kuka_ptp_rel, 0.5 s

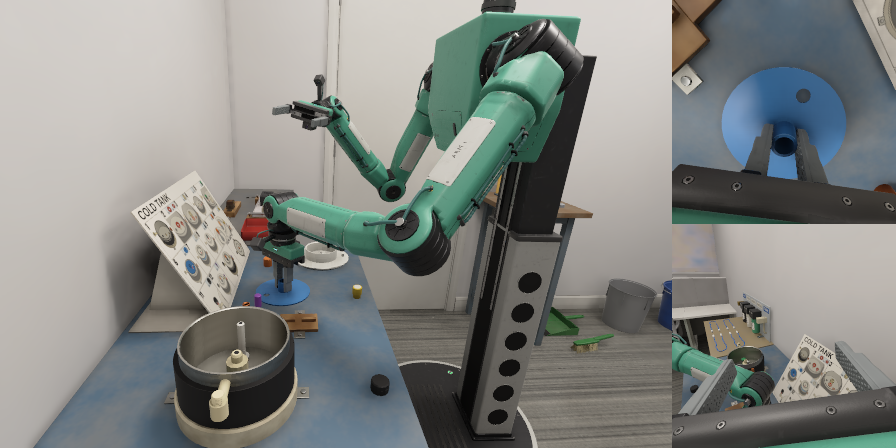R joints 16 15 -10 126 -110 62 -40, 535 -56 432, 44 89 -8, 88 -42 21, 110. L joints 37 23 -61 86 -138 87 96, 553 118 21, 0 0 -100, 72 -69 0, 24. Torso joints 815. Base. Camera 466 941 471, -5 -95 -32, -100 4 4

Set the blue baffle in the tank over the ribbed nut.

L: PTP_REL {A1 1.15, A2 2.34, A3 0.06, A4 5.35, A5 0.29, A6 1.75, A7 -1.07}
L: GRIP(19.5)
